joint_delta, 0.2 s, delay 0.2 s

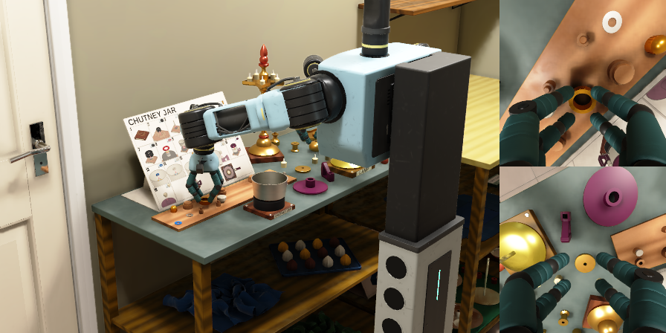R joints 48 58 -53 107 -110 96 154, 453 -279 130, 0 0 -100, 38 92 0, 30, tips 18 -23 131, 19 23 131, -19 23 131, -19 -23 131. L joints 71 22 -91 69 -104 76 87, 536 106 32, 0 0 -100, 79 61 0, 18, tips 19 17 131, 19 -18 131, -19 -17 131, -19 17 131. Torso joints 736. Base. Camera -919 1446 887, 64 -67 -36, -73 -69 -1

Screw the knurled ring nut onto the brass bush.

R500500500500500500500499i500500500m500500500r500501500 L500500500500500500500489t500492500i500503500m500508500r500490500
